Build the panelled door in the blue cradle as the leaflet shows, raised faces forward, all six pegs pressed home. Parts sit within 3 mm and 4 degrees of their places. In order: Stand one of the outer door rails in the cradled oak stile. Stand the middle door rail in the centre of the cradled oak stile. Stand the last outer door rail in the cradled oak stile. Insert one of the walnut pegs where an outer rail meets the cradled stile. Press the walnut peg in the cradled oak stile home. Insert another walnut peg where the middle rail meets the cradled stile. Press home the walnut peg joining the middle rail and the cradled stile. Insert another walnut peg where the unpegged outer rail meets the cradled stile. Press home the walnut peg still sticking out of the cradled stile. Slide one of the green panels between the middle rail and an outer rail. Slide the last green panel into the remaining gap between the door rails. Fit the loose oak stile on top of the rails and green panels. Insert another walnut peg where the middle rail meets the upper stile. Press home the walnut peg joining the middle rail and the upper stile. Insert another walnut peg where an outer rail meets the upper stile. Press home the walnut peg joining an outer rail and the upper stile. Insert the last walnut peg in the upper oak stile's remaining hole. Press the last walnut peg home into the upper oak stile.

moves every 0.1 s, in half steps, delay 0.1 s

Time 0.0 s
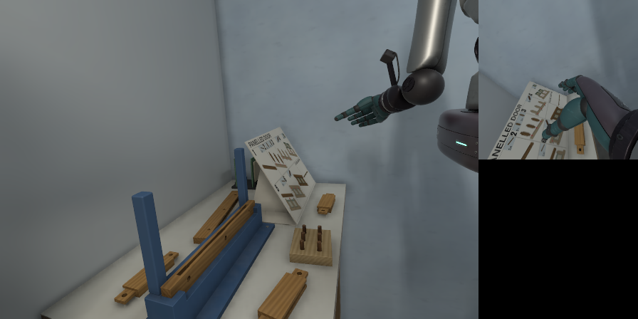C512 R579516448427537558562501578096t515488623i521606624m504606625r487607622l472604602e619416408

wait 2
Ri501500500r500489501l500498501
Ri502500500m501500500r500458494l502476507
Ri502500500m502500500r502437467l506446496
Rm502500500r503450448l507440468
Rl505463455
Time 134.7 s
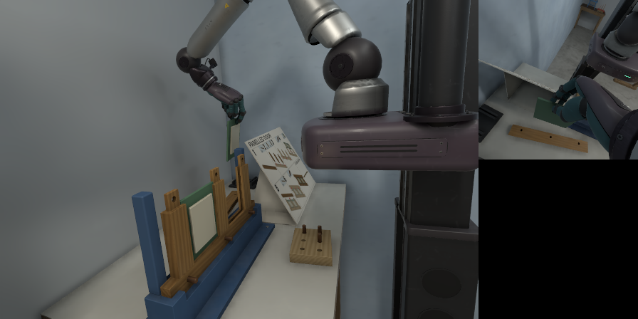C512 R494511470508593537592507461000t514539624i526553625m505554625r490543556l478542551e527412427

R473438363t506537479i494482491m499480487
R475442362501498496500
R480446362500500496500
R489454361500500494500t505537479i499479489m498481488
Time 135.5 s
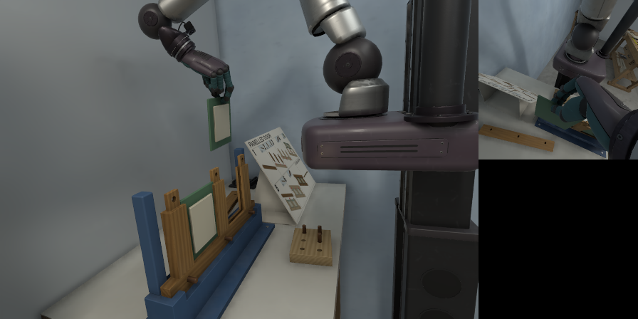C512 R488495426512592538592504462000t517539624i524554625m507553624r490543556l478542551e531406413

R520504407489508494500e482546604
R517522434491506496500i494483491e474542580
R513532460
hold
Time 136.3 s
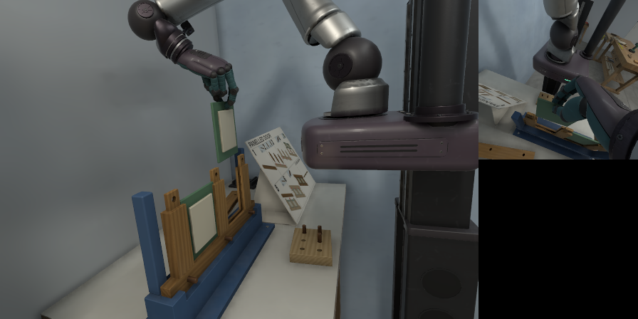C512 R491499408518593533591497458000t514539624i519554624m506553624r490543556l478542551e527414430

hold
hold
Ri496482491
hold
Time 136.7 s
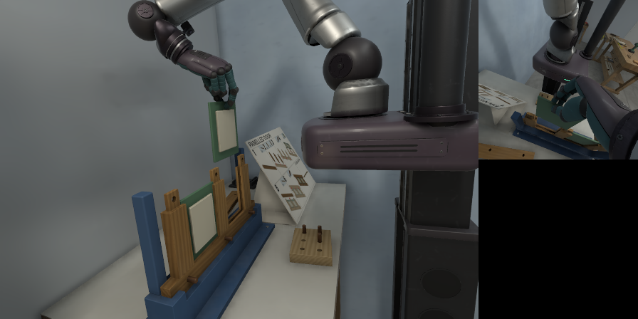C512 R491499408518593532591497458000t516539624i523554625m506553624r490543556l478542551e527414430

hold
hold
Ri494484492
R503500503
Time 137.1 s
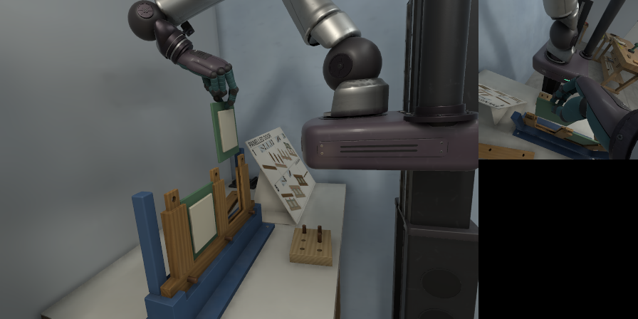C512 R491499408518593532591497458000t515538624i526553625m506553624r490543556l478542551e527414430

R504500506i496482491
Ri502480490m499483489
hold
Rt501539478i495482491
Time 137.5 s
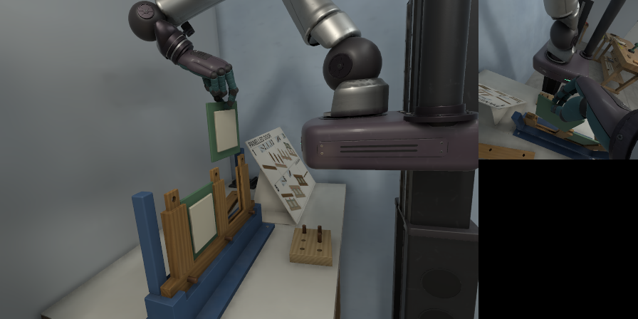C512 R491499408518593532591497458000t517538624i524553625m506552624r490543556l478542551e527414430

Ri495483491
hold
hold
R503500499499496502500
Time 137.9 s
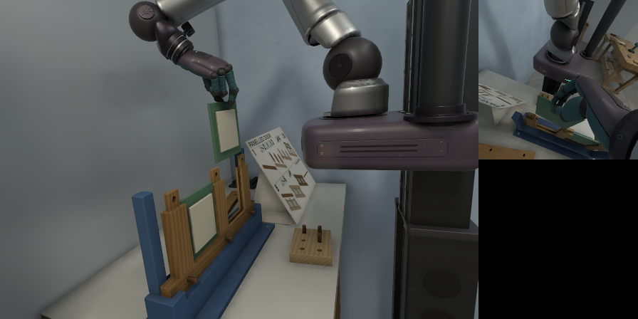C512 R491499408518593532591497458000t516539624i522554625m506552624r490543556l478542551e527414430

R505502498496490505500i498481491m499483490
R505504498495488507500
R505504498493486506500
hold
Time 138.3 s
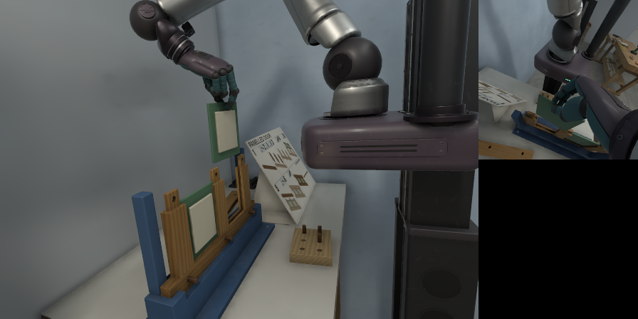C512 R491499408515594532593498462000t516539624i522554625m505552624r490543556l478542551e528413430

Rt501538479
R504500501499498502500
hold
R504498500
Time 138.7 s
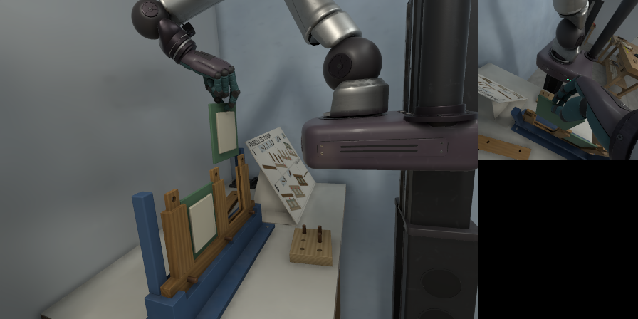C512 R491500408513594531594499465000t516539624i522554625m505552624r490543556l478542551e528413430

hold
hold
R502498501t500538479
hold
